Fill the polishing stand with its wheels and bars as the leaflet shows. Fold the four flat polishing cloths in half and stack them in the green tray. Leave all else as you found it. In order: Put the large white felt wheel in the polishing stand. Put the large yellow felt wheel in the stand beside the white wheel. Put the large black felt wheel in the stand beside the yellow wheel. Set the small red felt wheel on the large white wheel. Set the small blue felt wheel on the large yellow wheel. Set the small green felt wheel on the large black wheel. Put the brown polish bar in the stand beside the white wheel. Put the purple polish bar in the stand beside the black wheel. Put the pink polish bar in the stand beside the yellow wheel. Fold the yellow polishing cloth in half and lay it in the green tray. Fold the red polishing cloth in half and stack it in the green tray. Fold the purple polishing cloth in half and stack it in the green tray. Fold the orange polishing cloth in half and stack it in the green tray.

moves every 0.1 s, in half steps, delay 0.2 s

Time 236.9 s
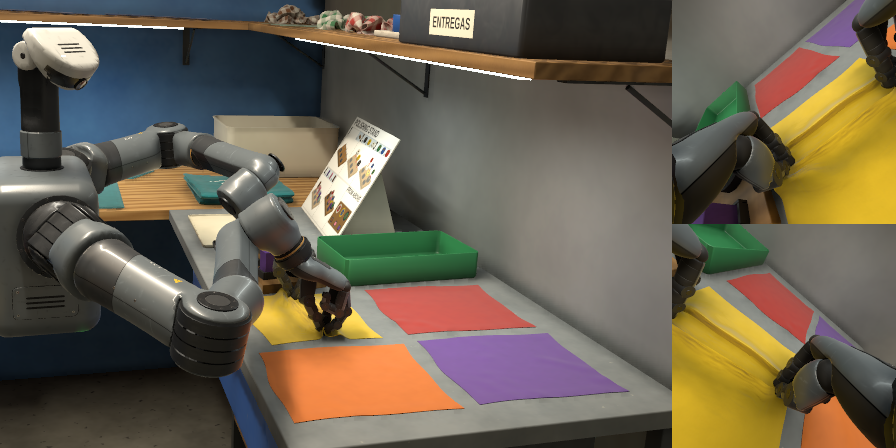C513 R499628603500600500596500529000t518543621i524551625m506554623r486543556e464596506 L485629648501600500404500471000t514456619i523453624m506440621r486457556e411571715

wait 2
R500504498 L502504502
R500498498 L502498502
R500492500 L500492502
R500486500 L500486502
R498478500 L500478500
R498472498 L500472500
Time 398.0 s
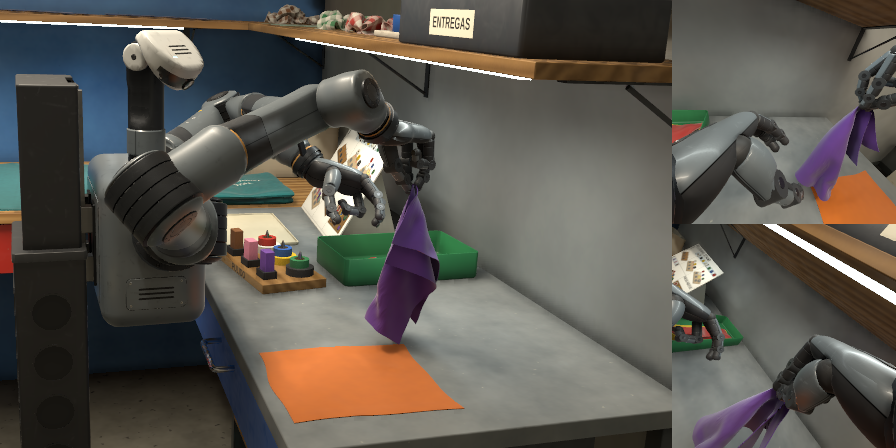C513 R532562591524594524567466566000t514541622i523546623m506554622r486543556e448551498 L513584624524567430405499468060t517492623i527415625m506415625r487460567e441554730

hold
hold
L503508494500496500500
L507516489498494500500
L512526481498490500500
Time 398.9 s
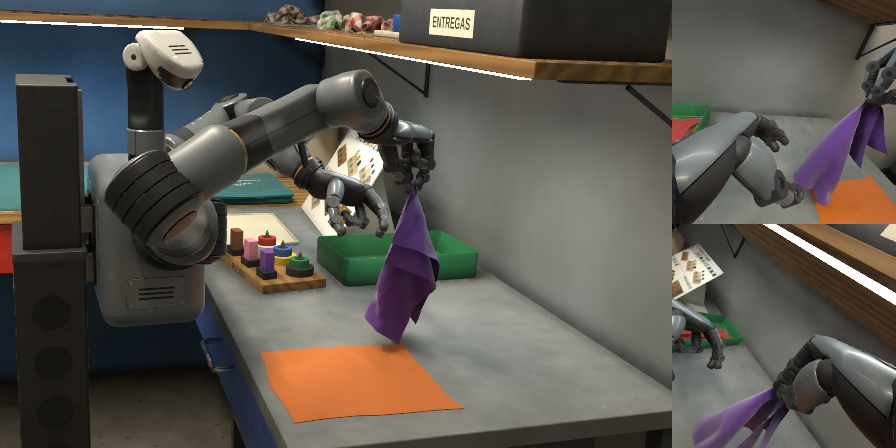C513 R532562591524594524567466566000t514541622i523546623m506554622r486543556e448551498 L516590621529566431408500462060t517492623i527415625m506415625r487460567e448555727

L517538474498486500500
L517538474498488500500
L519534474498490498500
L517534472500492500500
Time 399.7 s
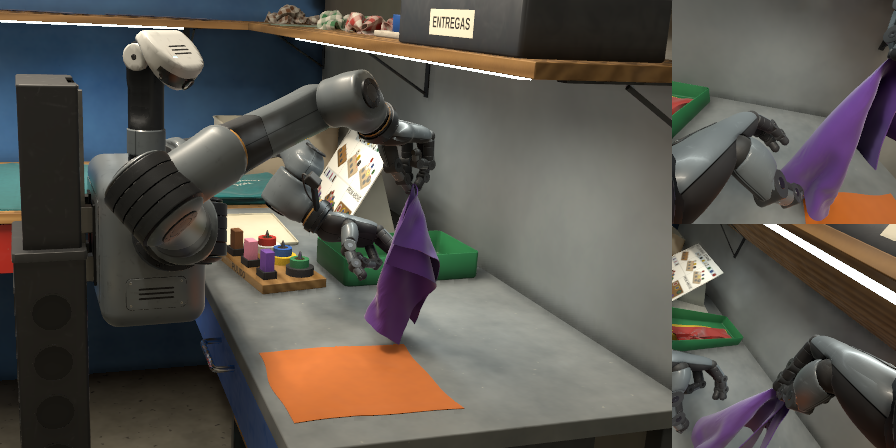C513 R532562591524594524567466566000t514541622i523546623m506554622r486543556e448551498 L524605609540565435415500448060t517492623i527415625m506415625r487460567e467562713

L508512487
R498500500
hold
hold
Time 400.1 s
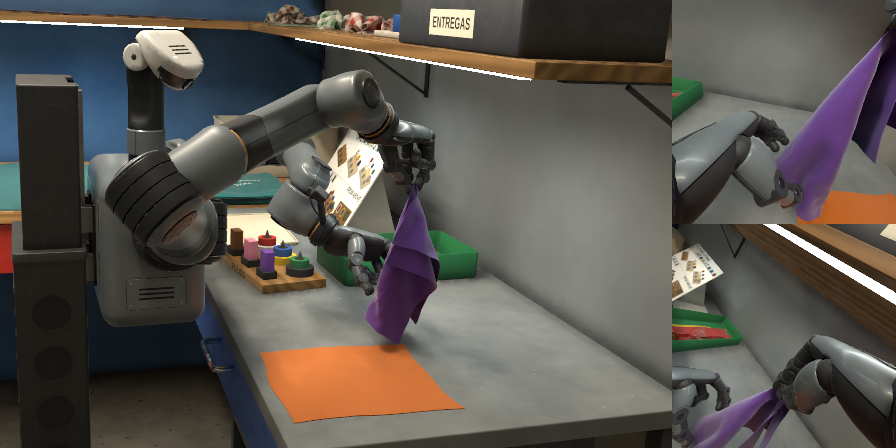C513 R532562591524594524567466566000t514541622i523546623m506554622r486543556e448551498 L527610605540564435415500447060t517492623i527415625m506415625r487460567e471565708

hold
hold
hold
hold
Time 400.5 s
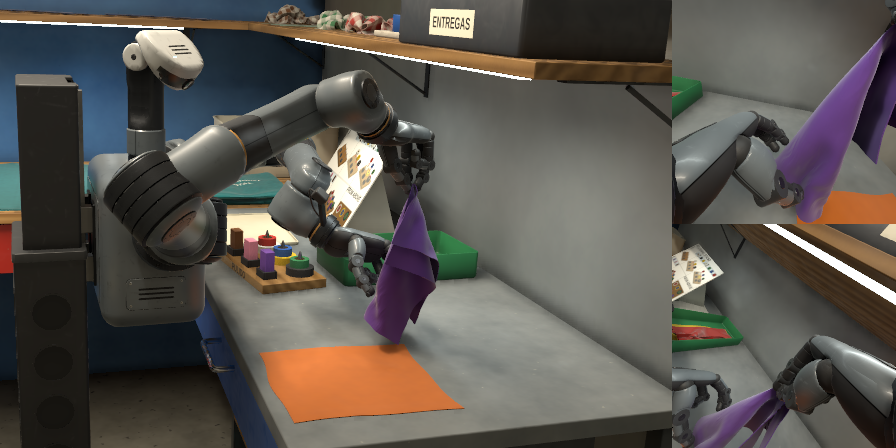C513 R532562591524594524567466566000t514541622i523546623m506554622r486543556e448551498 L527610605541564435415500447060t517492623i527415625m506415625r487460567e472565708

hold
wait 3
L500500498t500495500i500504500m500505500
L502500496
L503500494m500505500
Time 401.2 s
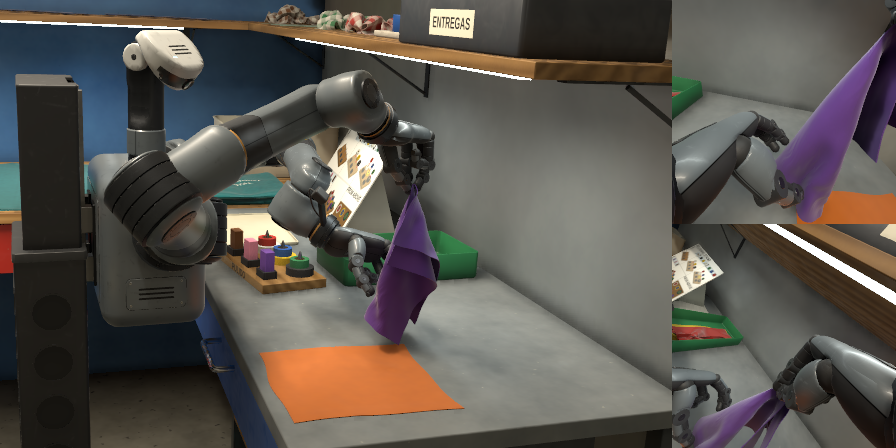C513 R532562591524594524567466566000t514541622i523546623m506554622r486543556e448551498 L527610605541564435415500447060t517492623i527415625m506415625r487460567e472565708

L503502494t500496500i500505500m500505500
L502502496t500496500m500505500
L502500496t500496500i500505500m500505500
Lt500496500i499506500m500505500
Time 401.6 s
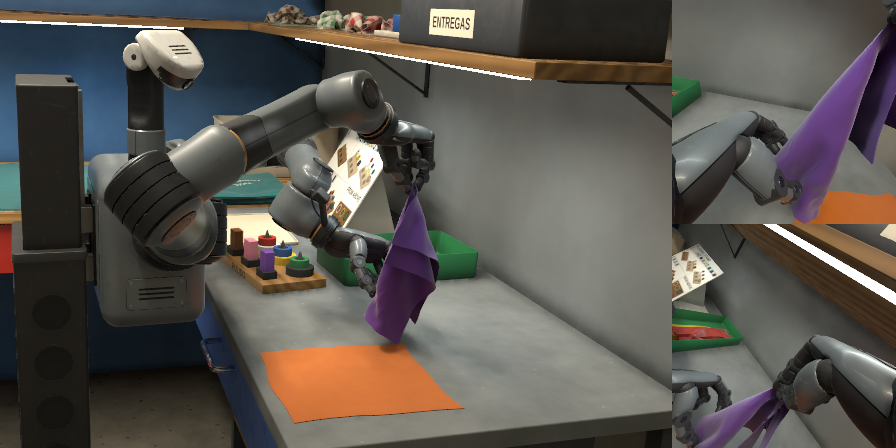C513 R532562591524594524567466566000t514541622i523546623m506554622r486543556e448551498 L528610603540564435415500447050t517487623i527419625m506420625r487460567e472565707

Lt500496500i499506500m500505500
Lt500496500i499506500m500505500
Lt500496500i499507500m500505500
Lt500496500i499507500m500505500
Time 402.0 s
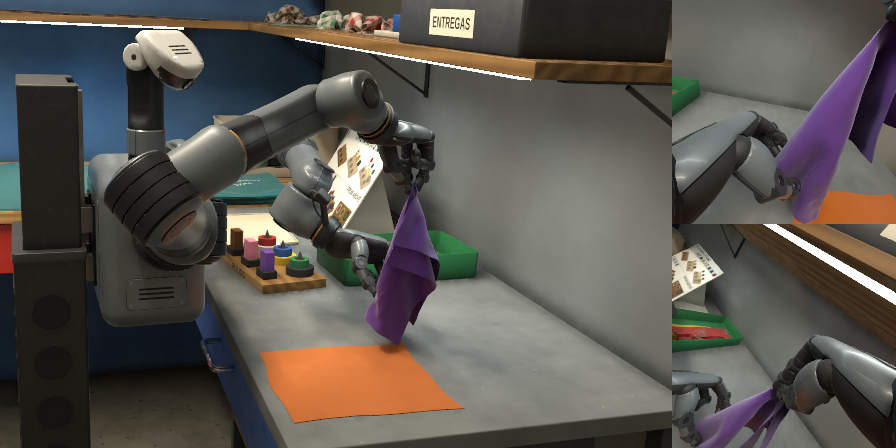C513 R532562591524594524567466566000t514541622i523546623m506554622r486543556e448551498 L528610603540564435415500447039t517482623i526426625m506427625r487460567e473566706

Lt500496500i499507499m500505500
Lt500496500i499507499m500505500
Lt500496500i499506500m500505500
Lt500496500m500505500
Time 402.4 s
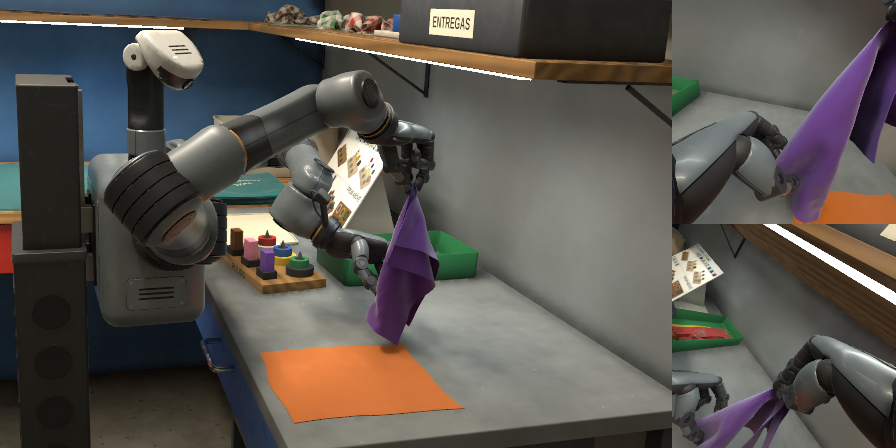C513 R532562591524594524567466566000t514541622i523546623m506554622r486543556e448551498 L528610603541564435415500447028t517478623i525434625m506433625r487460567e473566706

Lt500496500i500505500m500505500
Lt500495500i499506500m500505500
Lt500495500i499506500m500505500
Lt500495500i499506500m500506500
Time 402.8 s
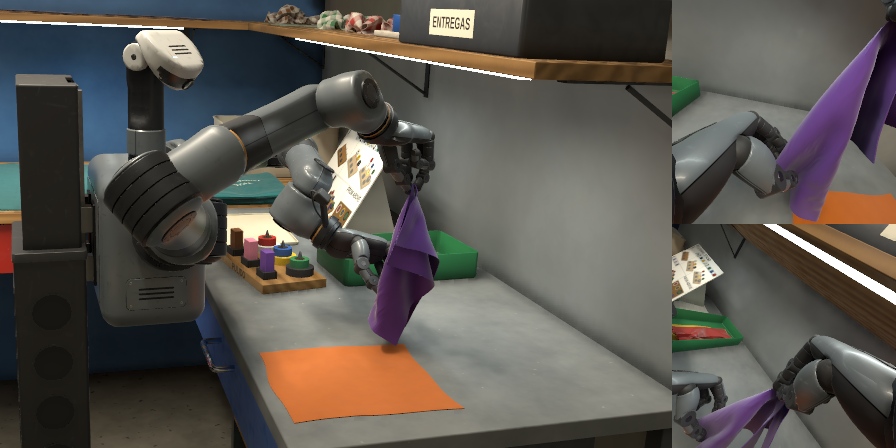C513 R532562591524594524567466566000t514541622i523546623m506554622r486543556e448551498 L528610603541564435415500447017t517473624i525441625m506439625r487460567e473566706

Lt500495500i499507499m500506500
Lt500495500i499507499m500506500
Lt500495500m500506500
Lt500495500m500506499
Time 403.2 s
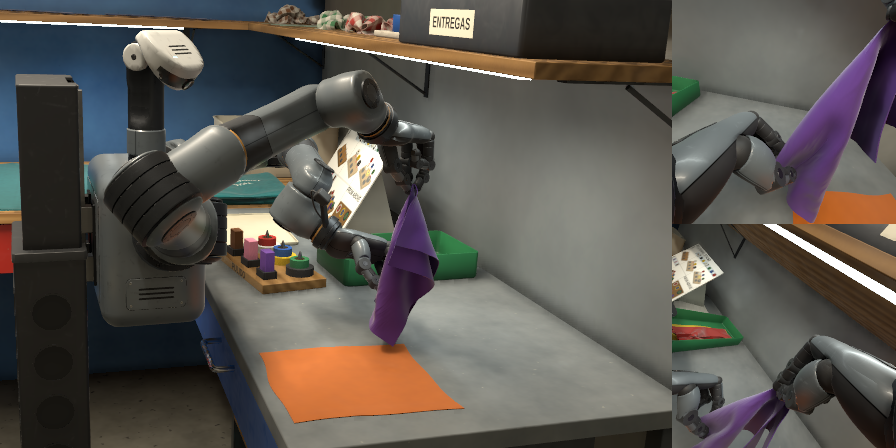C513 R532562591524594524567466566000t514541622i523546623m506554622r486543556e448551498 L528610603541564435415500447004t517468624i524448625m506446625r487460567e473566706

hold
Lt501485495i499507497m500507496r500500499
Lt503473489i499513494m500512492r500500497
Lt505464483i499518491m500517489
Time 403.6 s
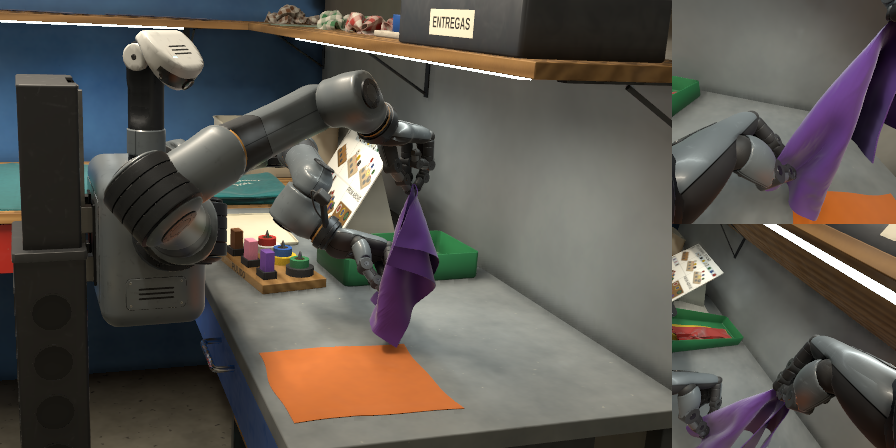C513 R532562591524594524567466566000t514541622i523546623m506554622r486543556e448551498 L528610603541564435415500447000t517467625i524451624m506450626r487460567e473566706

Lm500516490r500500497
Lr500500497
Lr500500497
Lr500500497
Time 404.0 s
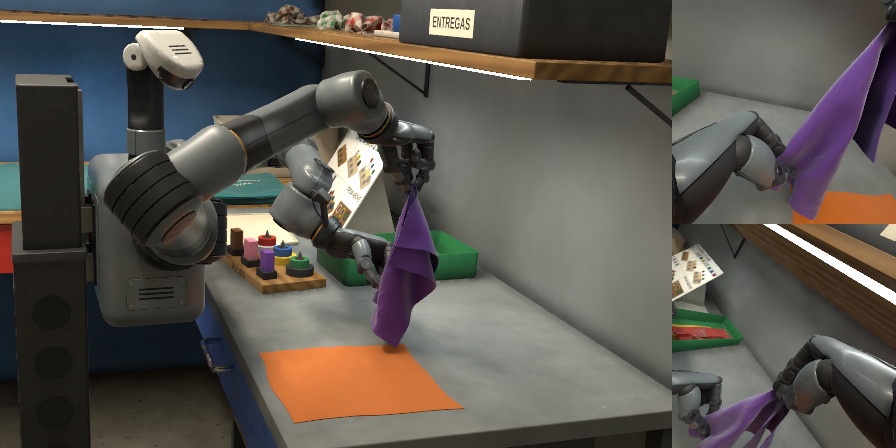C513 R532562591524594524567466566000t514541622i523546623m506554622r486543556e448551498 L528610603541564435415500447000t517464624i524451624m506454623r487460564e473566706

L500500500r500500497
hold
Lr500499498
Lr500499498
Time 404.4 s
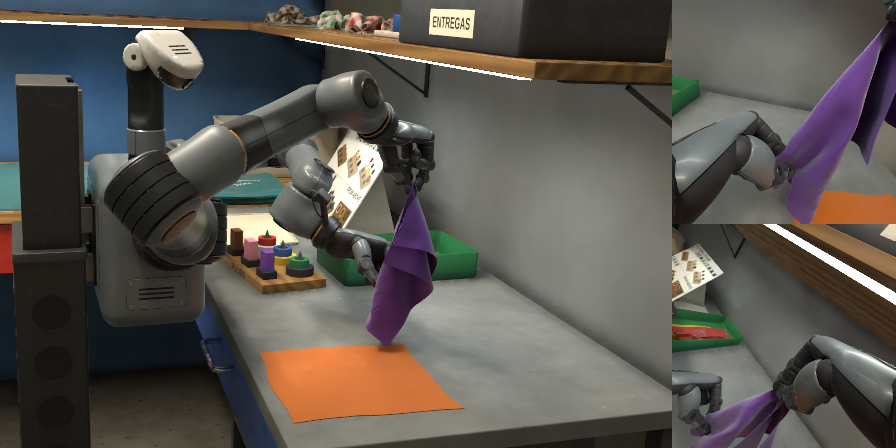C513 R532562591524594524567466566000t514541622i523546623m506554622r486543556e448551498 L528610603541564435415500447000t517464623i524451625m506454623r487460560e473566706

hold
Lr500499499
hold
Lr500499499
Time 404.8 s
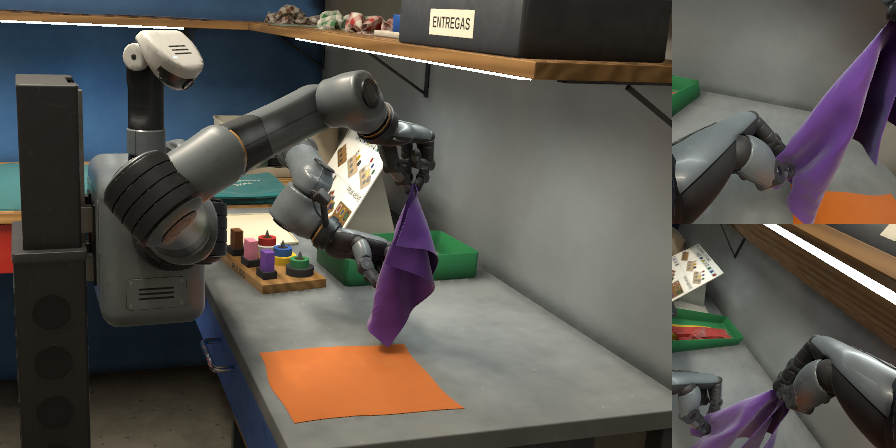C513 R532562591524594524567466566000t514541622i523546623m506554622r486543556e448551498 L528610603541564435415500447000t517464623i524451625m506454623r487459557e473566706

Lr500499499
hold
hold
hold
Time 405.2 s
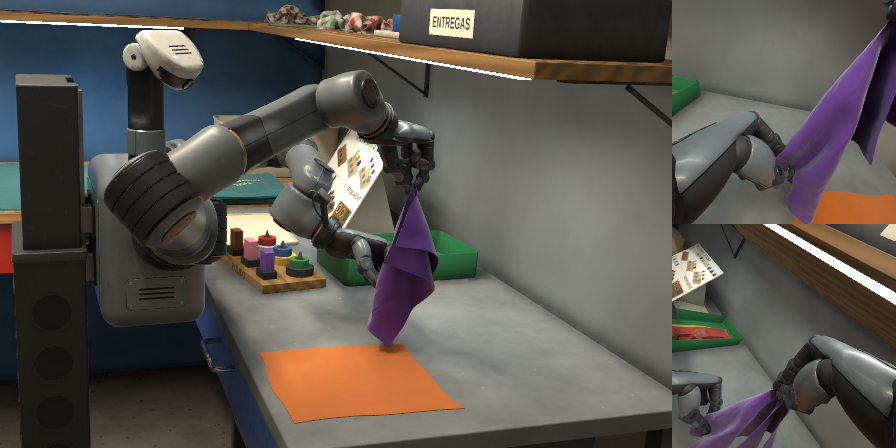C513 R532562591524594524567466566000t514541622i523546623m506554622r486543556e448551498 L528610603541564435415500447000t517464623i524451625m506454623r486458556e473566706

hold
hold
hold
hold
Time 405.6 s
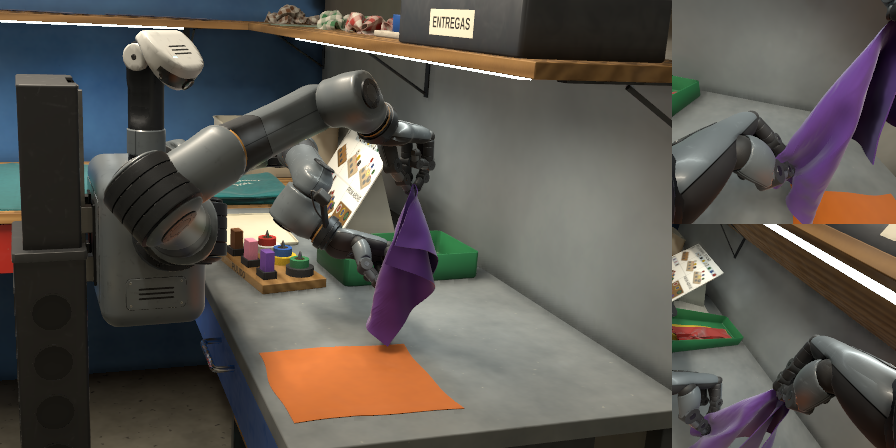C513 R532562591524594524567466566000t514541622i523546623m506554622r486543556e448551498 L528610603541564435415500447000t517464623i524451625m506454623r486457556e473566706

R502500500 L499494506502500500500
R504502500 L497490512506498501500
R504504500498500500500 L494486517508498503500
R504504500498500498500 L493482521510498503500
R506504503 L493480525512498503500
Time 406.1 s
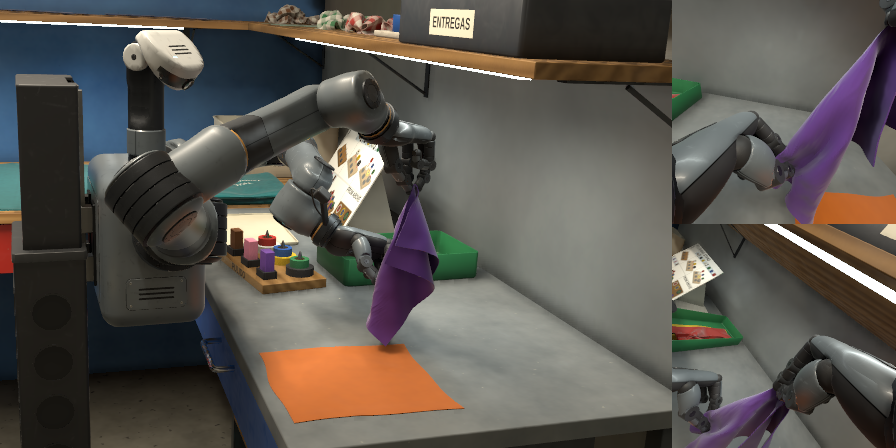C513 R532563591524594524567466566000t514541622i523546623m506554622r486543556e448551498 L528609604541566437415501447000t517464623i524451625m506454623r486457556e472564707

R508504503498498498500 L491480525512498503500
R508504503 L491482525512496503500
R508504503498500498500 L491482525514496504500
R508504501 L491480523514496504500
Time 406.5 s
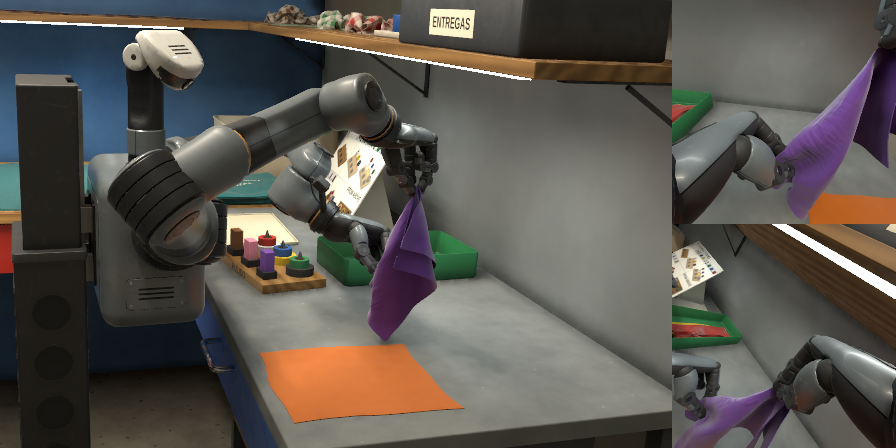C513 R534563591525594523566466567000t514541622i523546623m506554622r486543556e449551498 L526605610540571443416503445000t517464623i524451625m506454623r486457556e469560709

R508504501500500498500 L491480521514498504500
R510504503500500498500 L491482521514498504500m500512493
R510506503498500498500 L491482521514496504500
R509506505498500498500 L489480521514496504500e488472499
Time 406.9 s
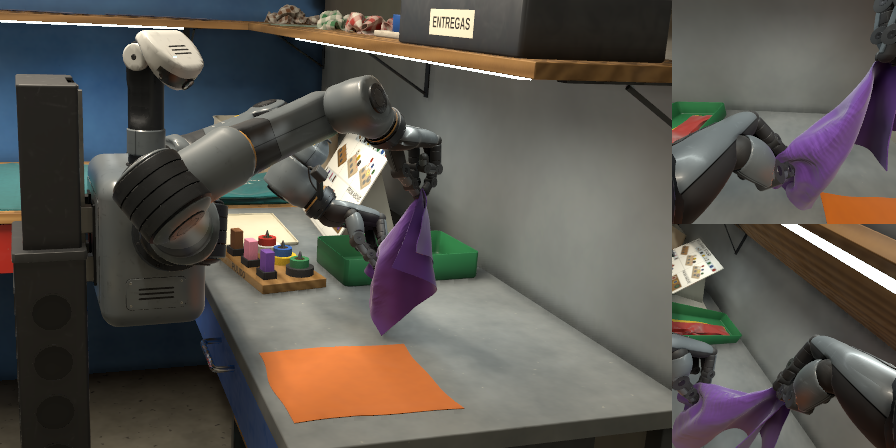C513 R536564591527594523565465567000t514541622i523546623m506554622r486543556e450551498 L524601615539578451418506444000t517464623i524451625m506454623r486457556e467555710

R509508505 L489480521511496505500
R509508507498500498500 L489482521511496505500
R511510511 L491484521512496503500
R510510513498498498500 L491484523512496503500
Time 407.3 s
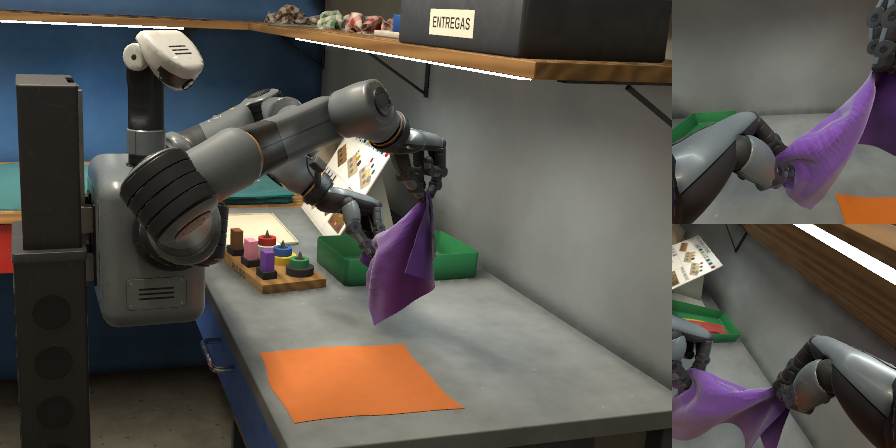C513 R538566592528594522565465568000t514541622i523546623m506554622r486543556e452550498 L522597620538583460419509442000t517464623i524451625m506454623r486457556e464550711

R510510515 L489486523512494503500
R512512522498498496500 L489486523512494501500
R513514524 L491486527512494503500
R515516530498498498500 L492484531510492503500
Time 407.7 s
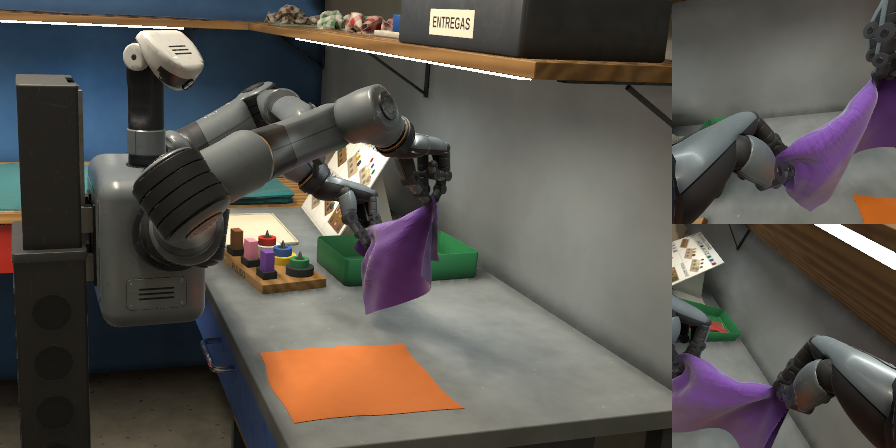C513 R540568595529593521564465569000t514541622i523546623m506554622r486543556e456550499 L520594625537587468421512440000t517464623i524451625m506454623r486457556e462546711

R514518536498496498500 L494484536510492503500
R515518540498494498500 L494486537512492503500
R517518542500494498500 L494486537512490503500
R519518547500492498500 L495486540512490503500
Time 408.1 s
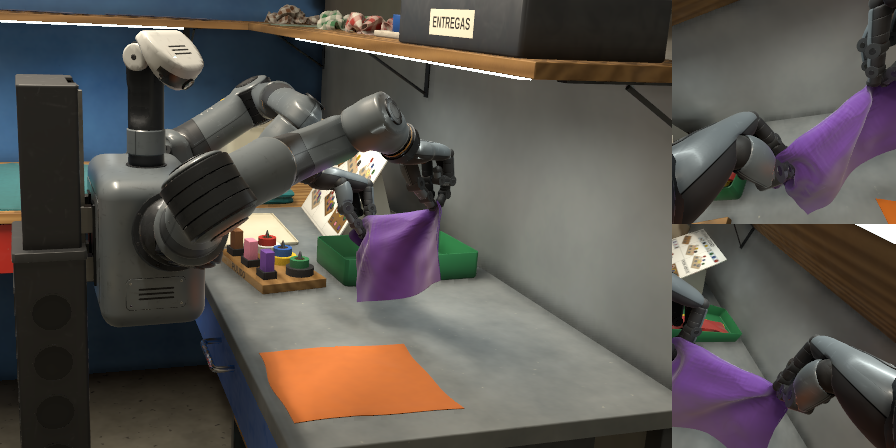C513 R543572602530593520561465571000t514541622i523546623m506554622r486543556e465551500 L518591632536590477424515437000t517464623i524451625m506454623r486457556e459544713

R518520551498492498500 L497486542512490503500
R516520554498492498500 L497486544510490503500
R515518556498492498500 L497486544510488503500
R517518558498490496500 L497488544510488503500
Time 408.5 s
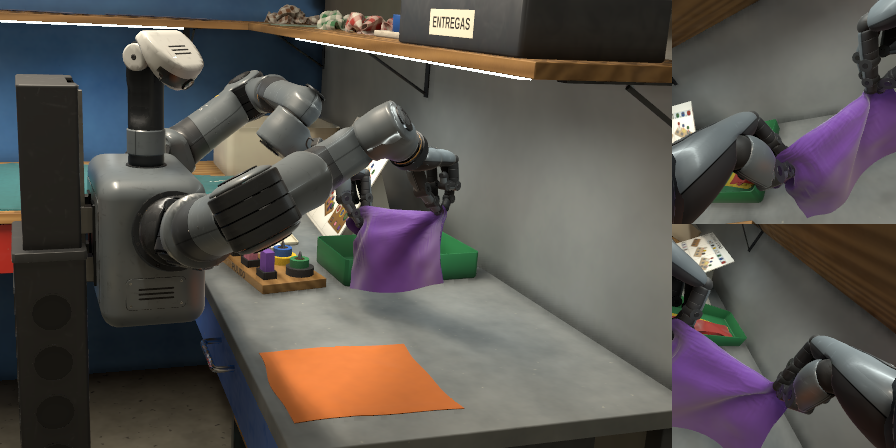C513 R547576612530593521557465574000t514541622i523546623m506554622r486543556e479555503 L516588641535593488428519433000t517464623i524451625m506454623r486457556e455541715

R517518560498490496500 L499490542510488503500
R515516562498490498500e560522541 L499492542510488503500
R515514564500490498500 L499492544508488503500
R513512564500490496500 L499492544506488501500
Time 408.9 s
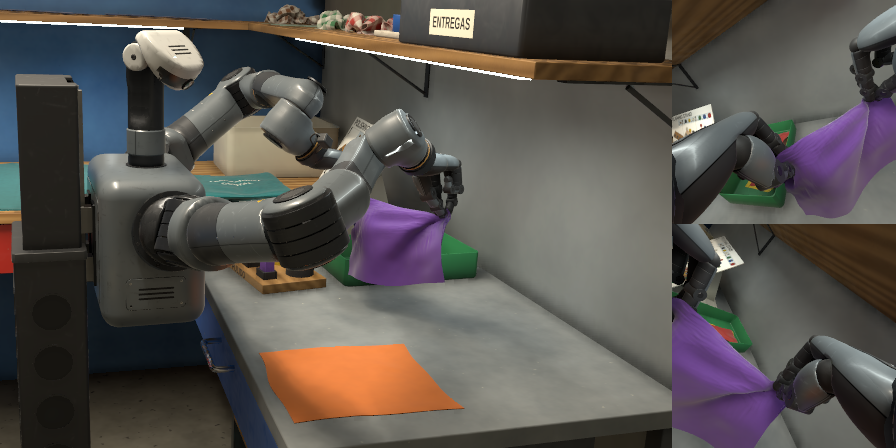C513 R550580625530593522551465579000t514541622i523546623m506554622r486543556e494562511 L516585651534594497434522429000t517464623i524451625m506454623r486457556e451540717

R511512562498490496500 L499494542506488501500
R511510562498490496500 L499498540504488500500
R511508562498492498500 L499498538504488500500
R509504559498492498500 L497500538502488500500
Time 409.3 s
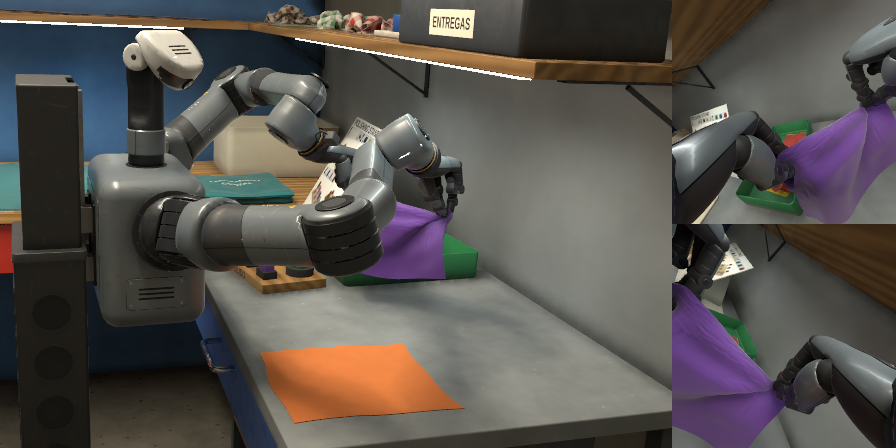C513 R553583639530592524544465583000t514541622i523546623m506554622r486543556e506566521 L515584661532595505440525424000t517464623i524451625m506455623r486457556e447540719

R507502559498490496500 L497502538502488498500
R507502559500490496500 L498502536502490498500
R507502559500490496500 L498502536500490498500
R505502559500490496500 L498502536500488500500
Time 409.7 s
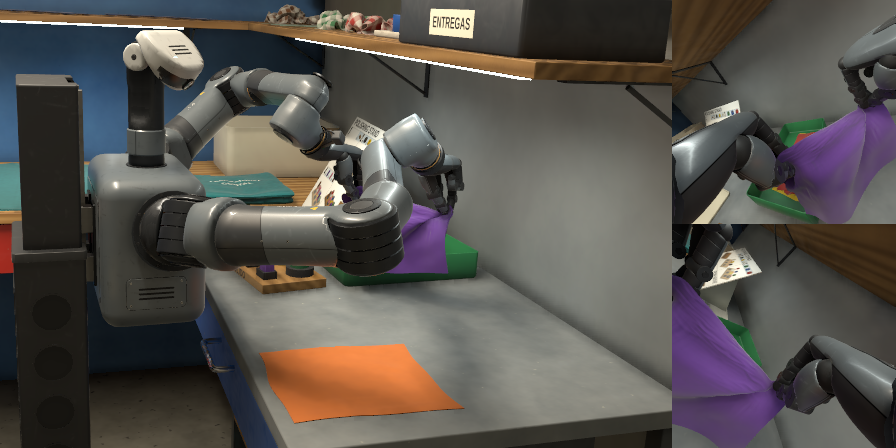C513 R555584652530592524537465586000t514541622i523546623m506554622r486543556e514569533 L515584669532594510447526419000t517464623i524451625m506455623r486457556e444541722

R505502561500490496500e518498552 L498502536500488500500
R505502561501490494500 L498502536500488498500
R505502563501490494500 L498502536500488498500
R505504563498490496500 L498502536500488498500
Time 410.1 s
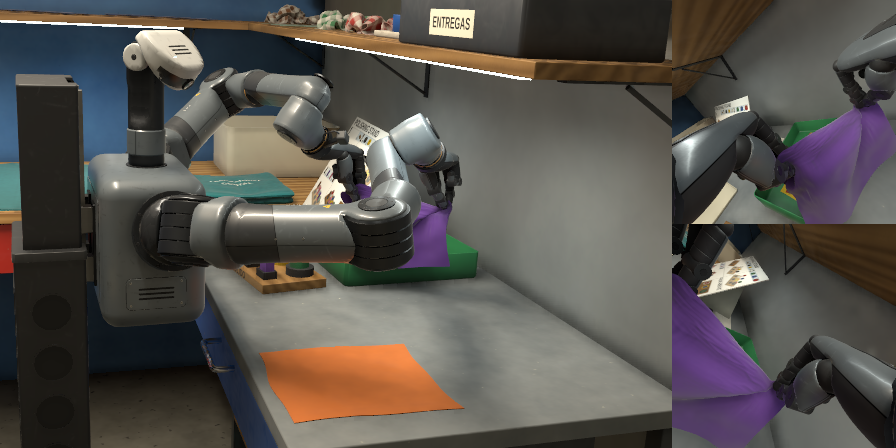C513 R556584665531591526530464589000t514541622i523546623m506554622r486543556e518570545 L515584677531594512454526415000t517464623i524451625m506455623r486457556e440542725

R505504563500488496500 L500502536500488496500
R503502563501488494500 L498502536500488496500
R501504563501488494500 L498502536500488496500
R500502564500488496500 L500502536500488496500
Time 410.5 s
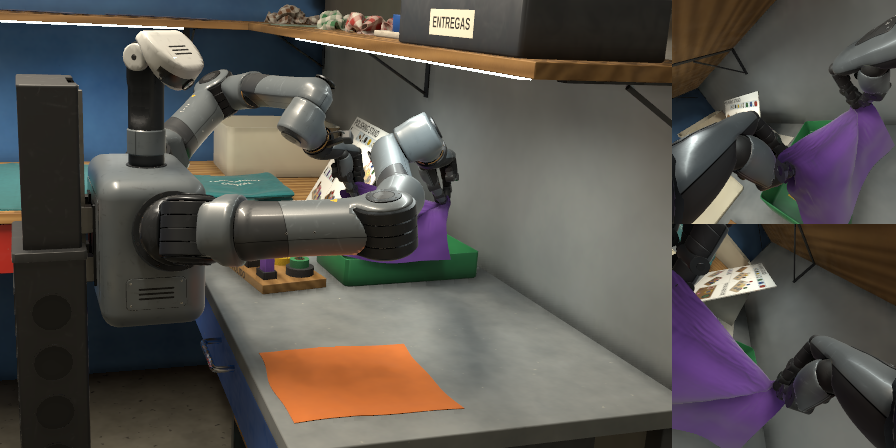C513 R557585679531591529521464591000t514541622i523546623m506554622r486543556e521571557 L514585685532594515462527411000t517464623i524450625m506455623r486457556e437543727

R500502564500488496500 L500504536500486496500e485498506
R500504564501488494500 L500504536498486496500
R500502564503488494500 L500502536499488494500
R498504566503488494500 L500502536501488494500
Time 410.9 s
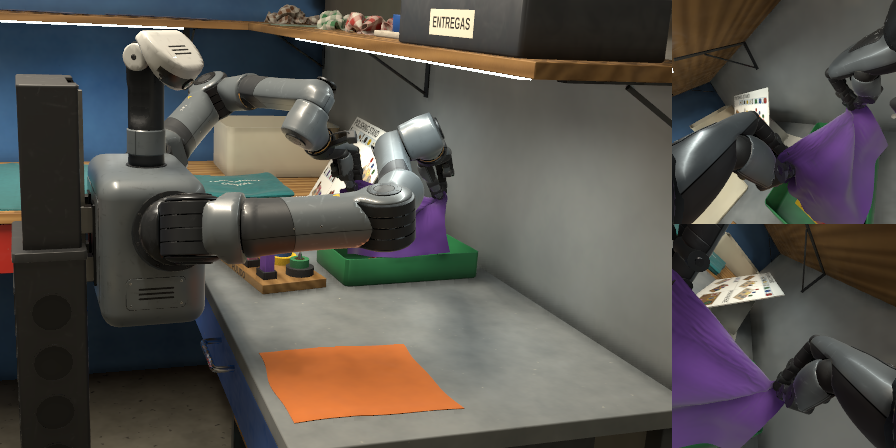C513 R557586693531590531511464593000t514541622i523546623m506554622r486543556e521571570 L514586693533593519472528408000t517464623i524450625m506455623r486457556e434544729

R496502566503488494500e487492561 L500502536501488494500
R496504566501488494500 L500502536499486494500
R496502564503488494500 L500502536499486492500
R497504562502488496500 L500502534499488492500
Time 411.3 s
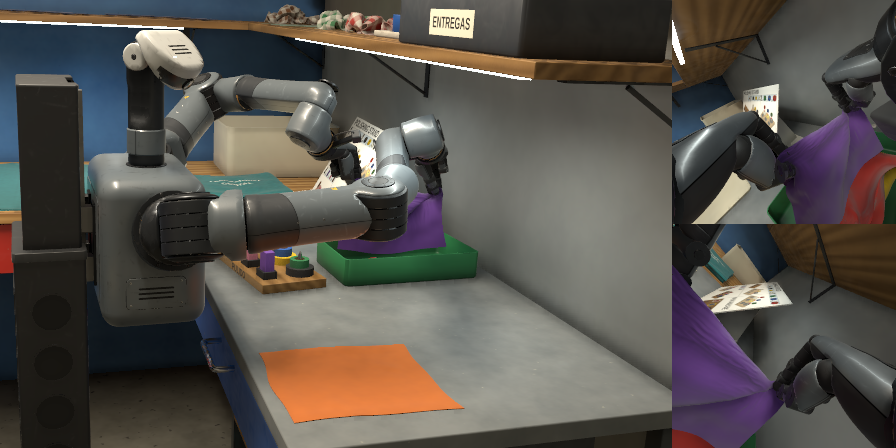C513 R557586706532588535502462593000t514541622i523546623m506554622r486543556e519570584 L514586700534591521480529406000t517464623i524450625m506455623r486457556e430545730

R498502554502490496500 L500502530499490492500
R497502542500492496500 L501502522501492494500
R496500530500494496500 L500500514500496496500
R498500514 L499498506500498498500
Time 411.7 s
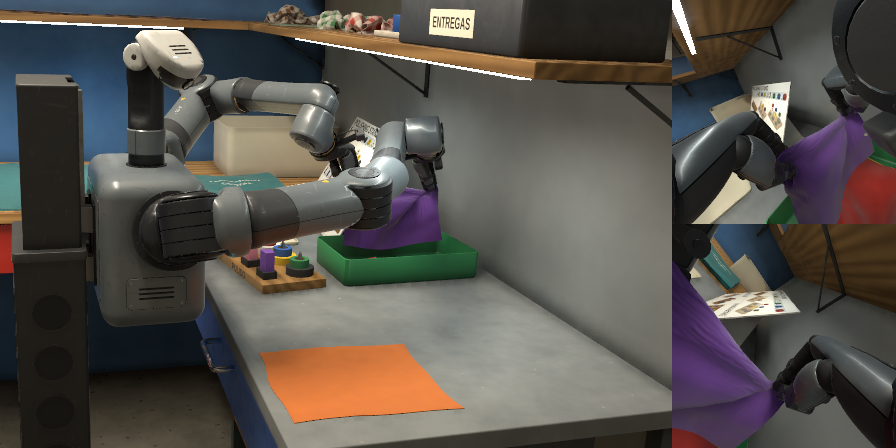C513 R556587720531587539493462592000t514541622i523546623m506554622r486543556e513570599 L514587708537590524491529405000t517464623i524450625m506455623r486457556e428547732

R502500504
L500498498
R500500500502500500500
R500500500
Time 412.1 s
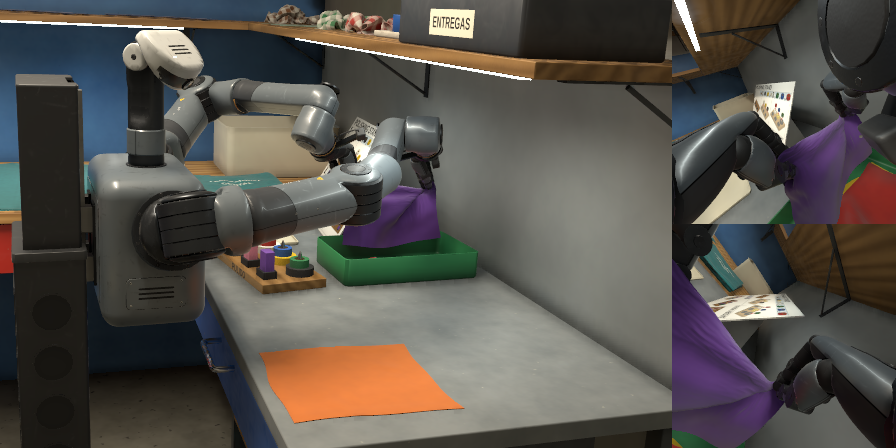C513 R555587726531586540489462592000t514541622i523546623m506554622r486543556e510570604 L514587712539589525495529404000t517464623i524450625m506455623r486457556e427547732

hold
hold
hold
hold
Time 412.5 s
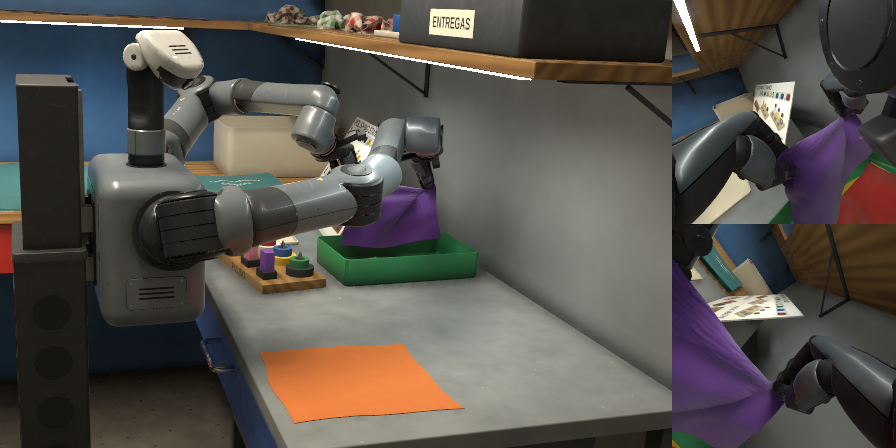C513 R555587726531586541489461591000t514541622i523546623m506554622r486543556e511570604 L515587711539589525495529404000t517464623i524450625m506455623r486457556e427547732

hold
hold
hold
hold
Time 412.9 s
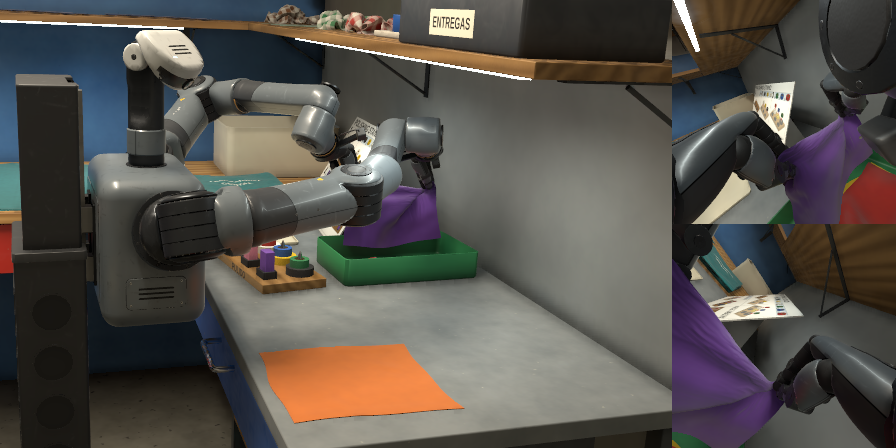C513 R555587726531586541489461591000t514541622i523546623m506554622r486543556e511570603 L515587711539589525495529404000t517464623i524450625m506455623r486457556e427547732

hold
hold
hold
hold
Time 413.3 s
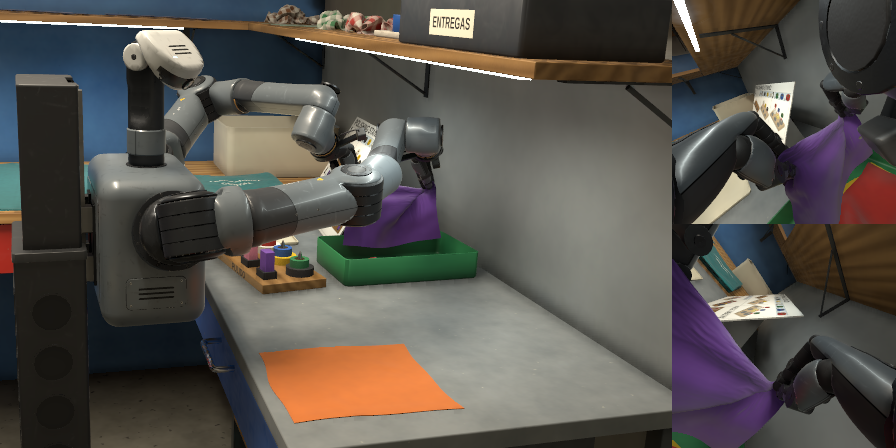C513 R555587726531586541489461591000t514541622i523546623m506554622r486543556e511570603 L515587711539589525495529404000t517464623i524450625m506455623r486457556e427547732

hold
R502504502 L500502502500502498500
R502508504 L500506504500506498500
R499514506498500500500 L501514508498508498500
R497518508 L501518510498508498500
R497520510498500502500 L499520512498506500500
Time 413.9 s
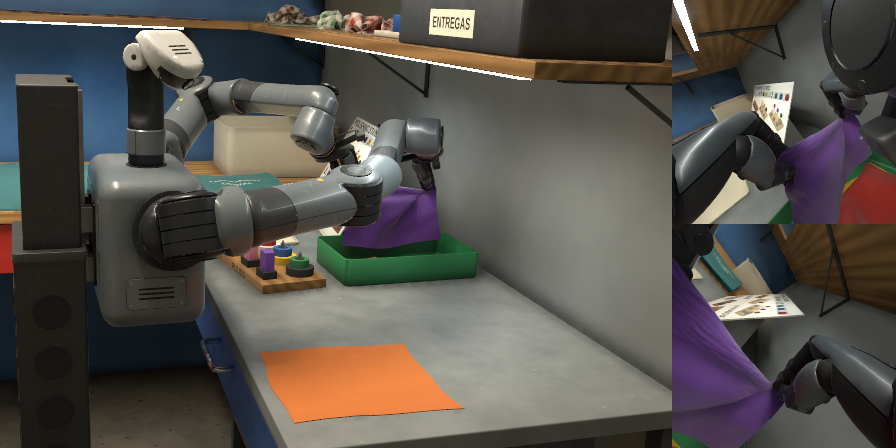C513 R555588726531586541489461591000t514541622i523546623m506554622r486543556e510570604 L515588712540588525494529405000t517464623i524450625m506455623r486457556e426547732

R497522510496500502500 L499520512498504500500
R495520511 L499520510498504500500
R495520511498500500500 L497520512498502500500
R496522514498500500500 L497522512
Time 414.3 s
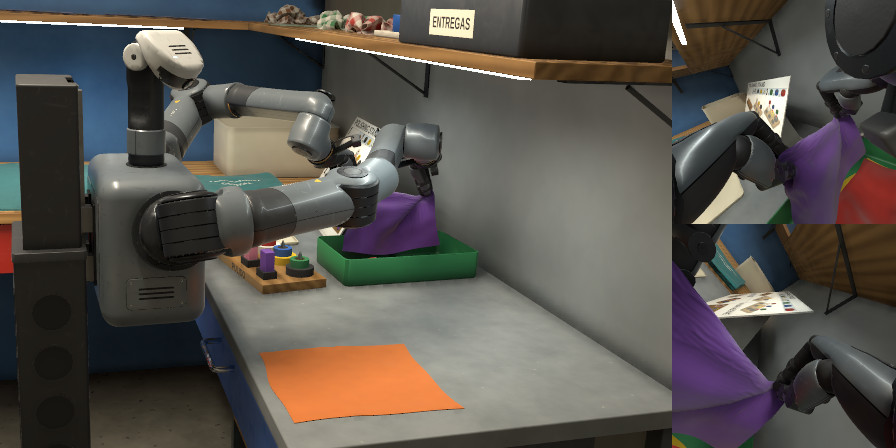C513 R555592728530587539489463592000t514541622i523546623m506554622r486543556e508572607 L515592714541589521489528405000t517464623i524450625m506455623r486457556e422549734

R496524514496500500500 L496522514498500500500
R495522511 L496522514
R497518510498500500500 L497520512498500500500
R499516506498500500500 L498516504
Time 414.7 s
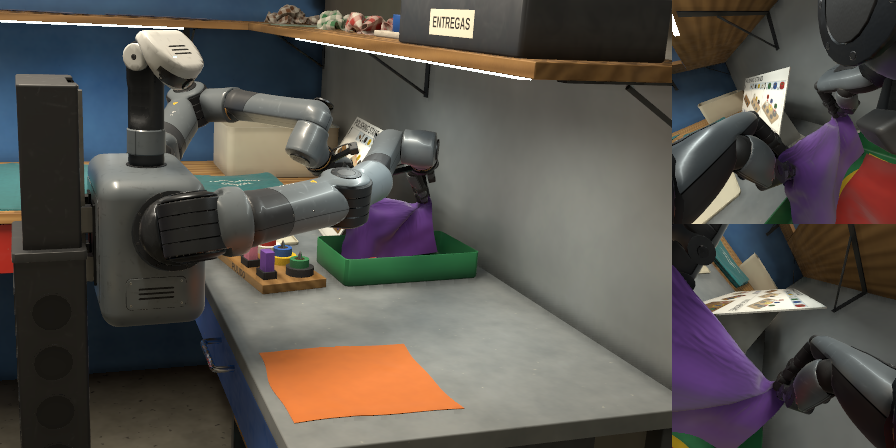C513 R554597731530588537489465593000t514541622i523546623m506554622r486543556e506573611 L514597717542589519488526404000t517464623i524450625m506455623r486457556e420551735

R500512502498500500500 L498512500498500500500
R503508492496500498500 L501508492498500500500
R506508485 L504506484498500500500
R507506477498500500500 L507506477498500500500
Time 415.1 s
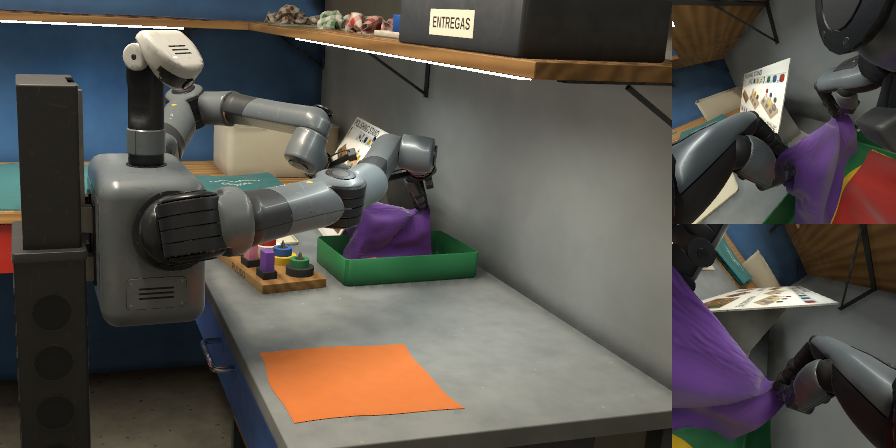C513 R553601732530589535489466594000t514541622i523546623m506554622r486543556e503574614 L514601718542589518488525404000t517464623i524450625m506455623r486457556e419552735

R507506473498500502500e524496469 L507506473498500500500
R507506475498500500500e522496470 L507506475498500500500
R507506477496500500500 L507504477
R507506479 L507504479498500500500
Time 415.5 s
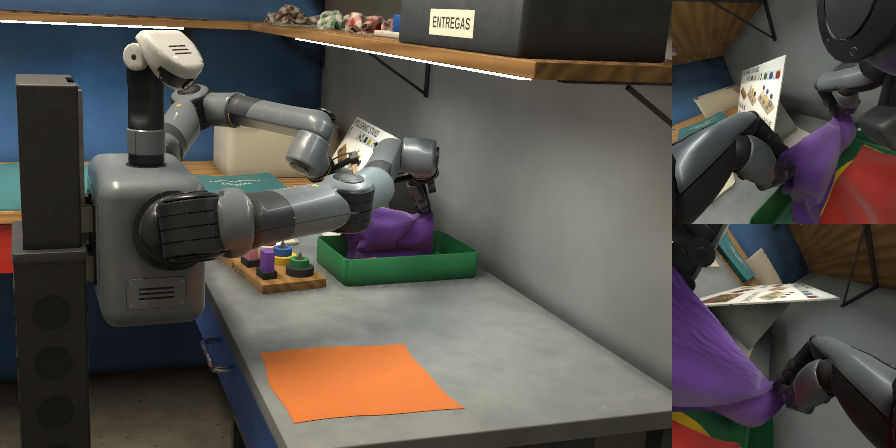C513 R555602727530589533489469594000t514541622i523546623m506554622r486543556e508574608 L515602714542589517488524404000t517464623i524450625m506455623r486457556e423552735

R507506479498500500500 L507506479
R505506478498500500500 L507506479498500502500
R507504477496500500500 L505506478498500502500e519494494
R507506479 L505506478498500500500
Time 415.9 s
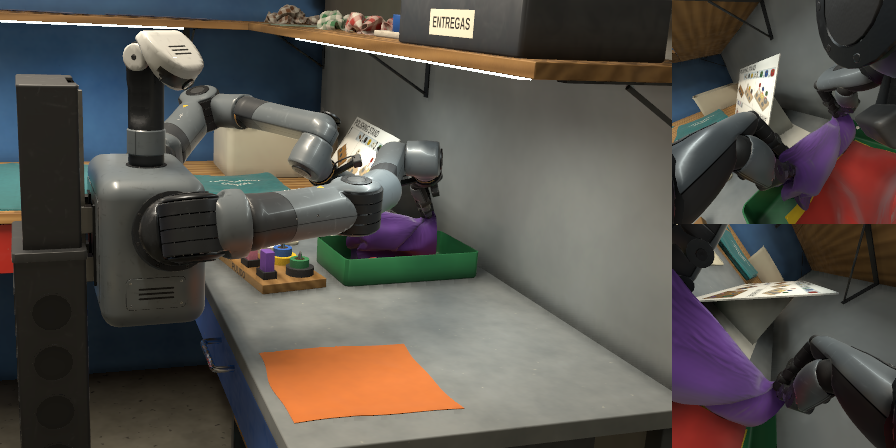C513 R556604723531590532489470595000t514541622i523546623m506554622r486543556e511575603 L517603710542589516488522403000t517464623i524450625m506455623r486457556e427552734

R506506481498500500500 L505506478498500500500
R506508481498500500500 L505508478
R507508479496500500500 L506508481498502500500
R507508479 L506508481496502500500
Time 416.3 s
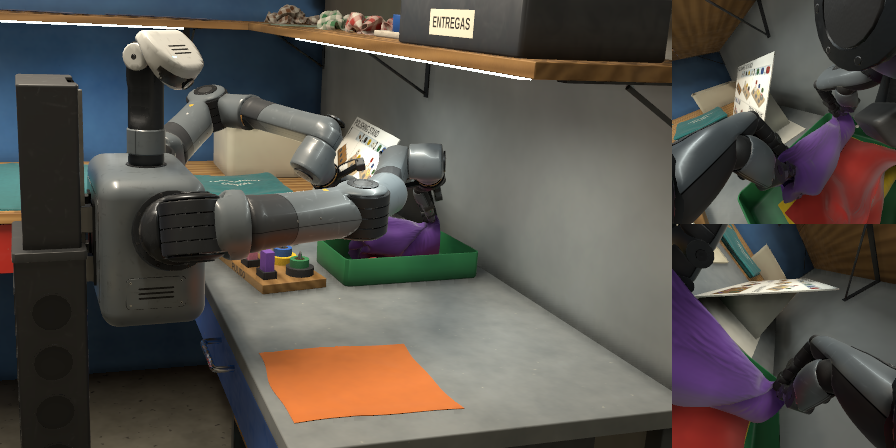C513 R557605718531590530489472595000t514541622i523546623m506554622r486543556e514575599 L518605704541590514488521403000t517464623i524450625m506455623r486457556e432552733

R506508481498500500500 L504508480
R504510480496500500500 L505510478
R506512481 L506510481498500500500
R506512481498500500500 L506510483
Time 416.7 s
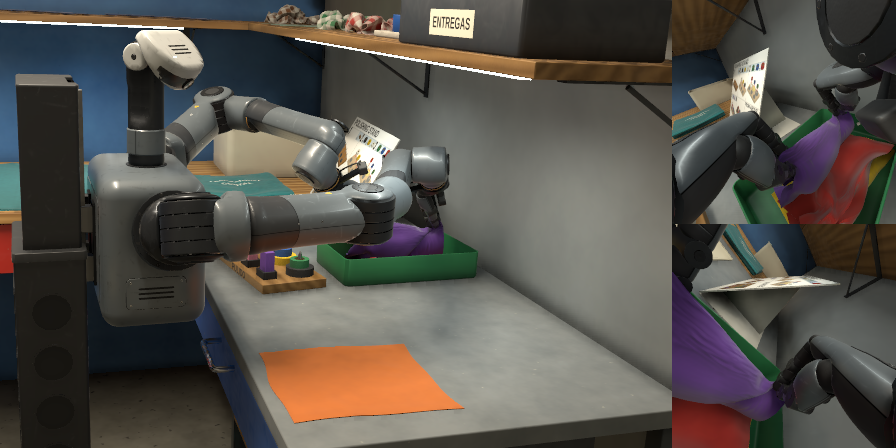C513 R559607714531591528489474596000t514541622i523546623m506554622r486543556e516576595 L519607700541590512487519403000t517464623i524450625m506455623r486457556e436552732

R504512482498500500500 L504512480498500500500
R504512482496500500500 L504512480
R504512482 L504512482498500502500
R506514483498500500500 L504514484
